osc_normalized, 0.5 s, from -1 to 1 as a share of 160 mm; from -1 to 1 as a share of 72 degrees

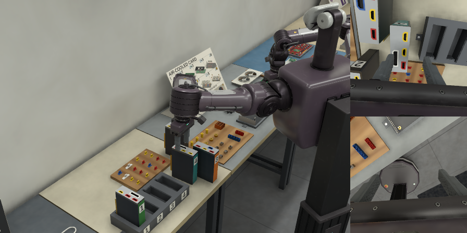R 476 -158 239, 0 0 -100, 0 -100 0, 110. L 331 406 201, 0 1 -100, -52 86 0, 54. Base. Camera -930 1028 1221, 77 -36 -53, -42 -91 0

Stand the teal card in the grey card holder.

[0.000, 0.000, 0.000, 0.000, 0.000, 0.000, -1.00, 0.064, -0.105, -0.089, 0.001, 0.002, 0.007, 0.02, 0.000, 0.000, 0.000]
